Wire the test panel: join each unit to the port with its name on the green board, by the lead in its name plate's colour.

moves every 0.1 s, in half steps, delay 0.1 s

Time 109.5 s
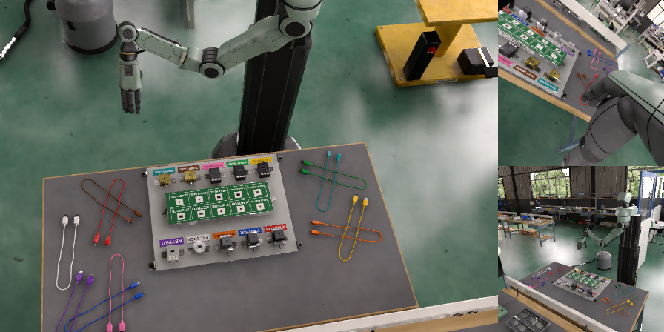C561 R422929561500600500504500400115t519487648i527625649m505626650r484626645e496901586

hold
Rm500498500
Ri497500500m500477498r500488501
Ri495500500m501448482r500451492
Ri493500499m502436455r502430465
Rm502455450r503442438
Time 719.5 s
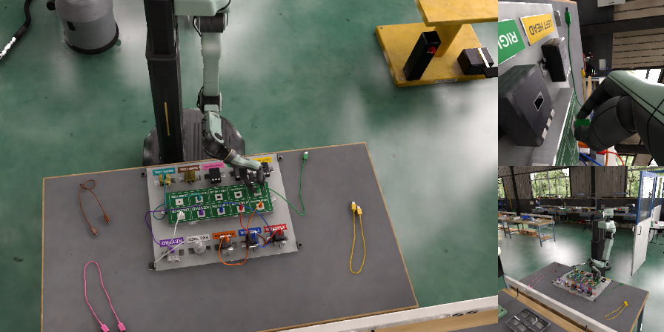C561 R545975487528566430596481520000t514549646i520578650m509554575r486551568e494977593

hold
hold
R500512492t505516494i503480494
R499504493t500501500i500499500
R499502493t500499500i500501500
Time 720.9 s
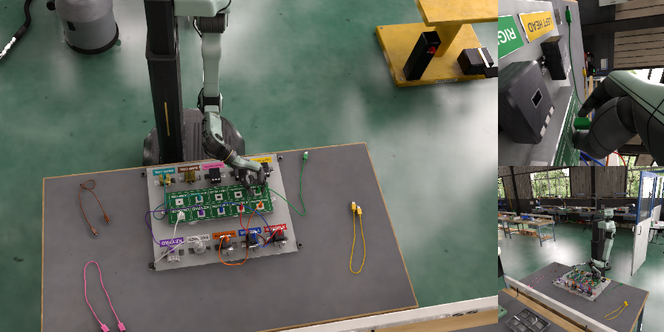C561 R545975486527566430596482520011t514538647i520584650m508552583r486549575e495977592

Rt511480502i500502500m500500503r500499503
Rt512483502m500500502r500500502
Rt513485502i500498500
Rt514486502i500497500
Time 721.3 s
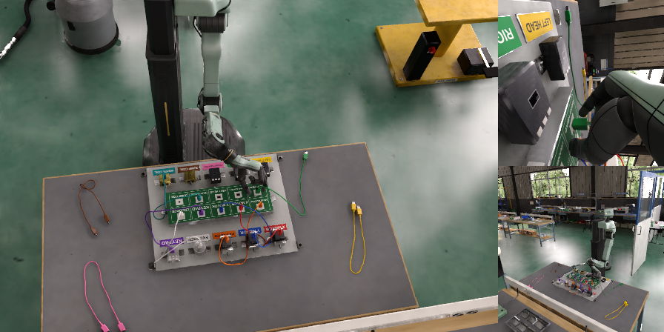C561 R545974486527566430596482521024t515527647i519588650m508552588r486548579e495977592

Rt515487502m500501501
Rt515487502
Rt512489502
R494510505t505499501i500496500
R494504514t504502501i500495500
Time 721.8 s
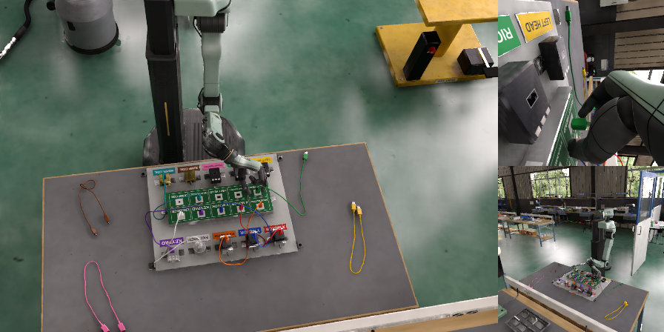C561 R545974486527566430596483521024t516525648i520586650m508553589r486548579e495977592

R495486527504500499500t504503501
R495464538506500497500t504504501i500497500
R503436535513502499500t501505500i500501500
R513414529525504501500t501506499i501494499
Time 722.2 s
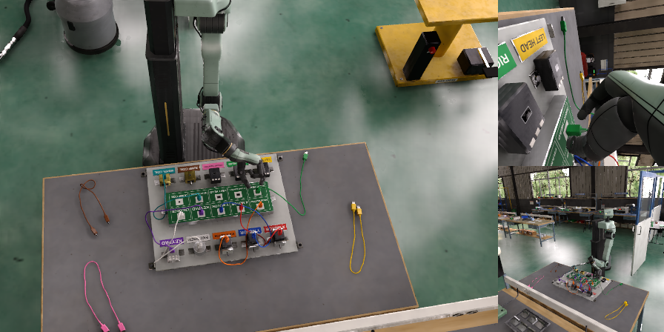C561 R544969492527568432596481520019t519529649i520581650m508553589r486548579e494978594

R532404522538506503500t500501500i500499500
R547404521545508504500t500504499i500496499
R564412527551510504500t500500501i500502500
R584426536555510503500
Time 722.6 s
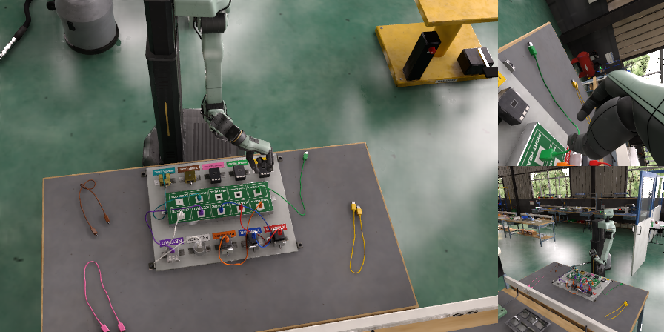C561 R552949499522586453598479508013t520533648i521578649m508553590r486548579e499970577

R599452544557510502500
R606480548557510502500t500499500
R605510550557510502500
R599538547557510502500
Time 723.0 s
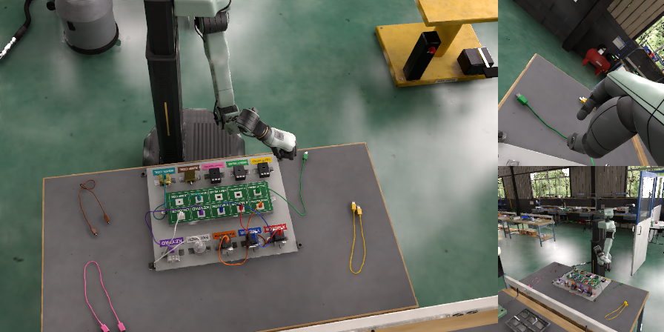C561 R574941510517598493598482492015t520532649i521580650m508553590r486548579e513958562

R587566539557510502500
R573590530557510502500
R556608521554510502500
R536616512551510501500
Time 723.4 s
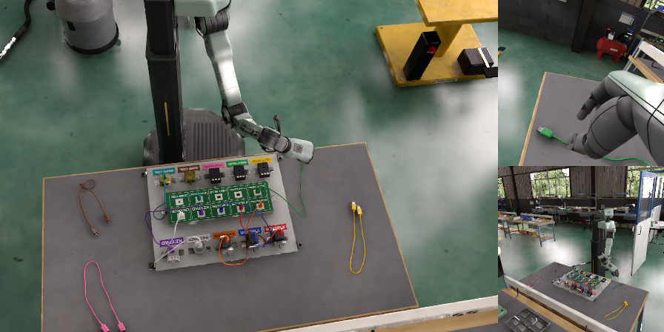C561 R592957520515593534597492479015t519532649i521580650m508553590r486548579e522957565

R521602505541510500500
R507574499528508498500
R500544497516506499500
R499518499
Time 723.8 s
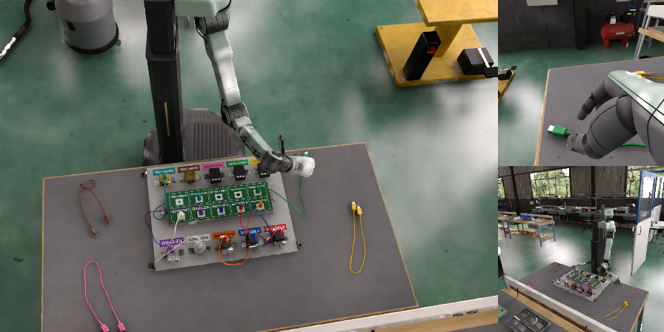C561 R596975523516579559596500473015t519532649i521580650m508553590r486548579e521959567

hold
hold
R501504504500500500500
R504508513500498500500
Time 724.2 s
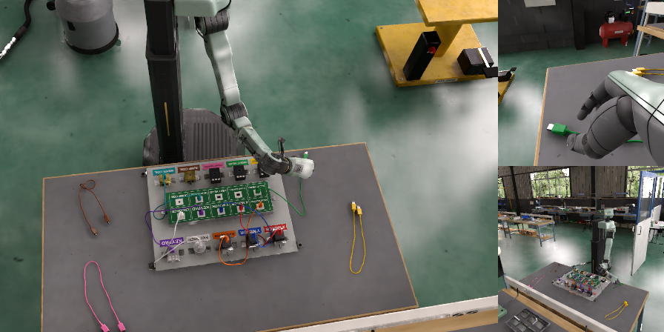C561 R596977523517579559596500472015t519532649i521580650m508553590r486548579e520960567

R509514521
R512518527500498500500
R512520530500496500500
R510520529
